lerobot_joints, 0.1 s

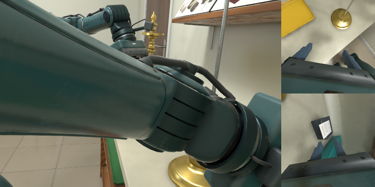R joints 96 49 -115 101 15 -39 2, 646 -223 947, 89 12 -43, 43 6 90, 38. L joints 80 65 -75 122 80 -70 19, 457 198 969, 39 -31 -87, -63 -77 -1, 100. Torso joints 354. Base. Camera 428 -430 1096, 5 97 -25, 100 -4 6
{"right_j1.pos": 95.9, "right_j2.pos": 49.2, "right_j3.pos": -114.9, "right_j4.pos": 100.6, "right_j5.pos": 15.5, "right_j6.pos": -39.3, "right_j7.pos": 2.2, "right_grip.pos": 34, "left_j1.pos": 80.4, "left_j2.pos": 64.7, "left_j3.pos": -74.7, "left_j4.pos": 122.4, "left_j5.pos": 80.4, "left_j6.pos": -69.7, "left_j7.pos": 19.0, "left_grip.pos": 91, "t1.pos": 354.4, "forward.pos": 0.0, "left.pos": 0.0, "turn_left.pos": 0.0}

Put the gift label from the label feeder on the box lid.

{"right_j1.pos": 95.6, "right_j2.pos": 49.1, "right_j3.pos": -114.6, "right_j4.pos": 100.6, "right_j5.pos": 15.2, "right_j6.pos": -39.9, "right_j7.pos": 2.6, "right_grip.pos": 34, "left_j1.pos": 80.3, "left_j2.pos": 64.7, "left_j3.pos": -74.7, "left_j4.pos": 122.4, "left_j5.pos": 80.5, "left_j6.pos": -69.7, "left_j7.pos": 18.9, "left_grip.pos": 91, "t1.pos": 354.4, "forward.pos": 0.0, "left.pos": 0.0, "turn_left.pos": 0.0}
